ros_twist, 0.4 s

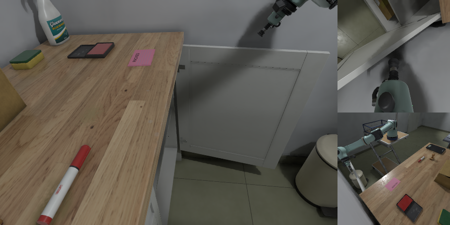R 405 -792 915, 55 -3 -83, 78 -35 53, 40. Camera 620 -4 1199, 15 -75 -65, -99 -14 -8

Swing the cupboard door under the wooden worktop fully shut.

twist: {linear: {x: -0.039, y: -0.049, z: -0.110}, angular: {x: -0.02, y: 0.12, z: 0.06}}
gripper: {position: 0.040}
